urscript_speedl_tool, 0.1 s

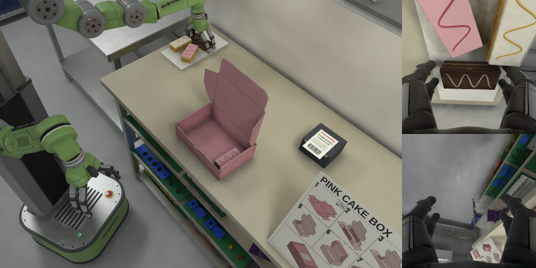R -276 911 482, 22 97 -11, 44 0 90, 120, tips 18 -68 147, 18 68 147, -18 68 147, -18 -68 147. L 22 1048 1367, 10 99 10, -69 -1 72, 121, tips 18 68 147, 18 -68 147, -18 -68 146, -18 68 146. Base. Camera 1958, 2 79 61, 100 -2 0

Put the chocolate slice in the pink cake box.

speedl(in_tool([0.000, 0.000, 0.000, 0.00, 0.00, 0.00]), a=5) # right
rq_move(11) # right
set_thumb([0.000, 0.000, 0.000]) # right
set_index([0.000, 0.000, 0.000]) # right
set_middle([0.000, 0.000, 0.000]) # right
set_ring([0.000, 0.000, 0.000]) # right
speedl(in_tool([0.005, -0.001, 0.002, 0.00, 0.00, 0.00]), a=5) # left
rq_move(11) # left
set_thumb([0.010, -0.003, -0.001]) # left
set_index([0.000, 0.000, 0.000]) # left
set_middle([0.000, 0.000, 0.000]) # left
set_ring([0.000, 0.000, 0.000]) # left
set_base([0.000, 0.000, 0.00])
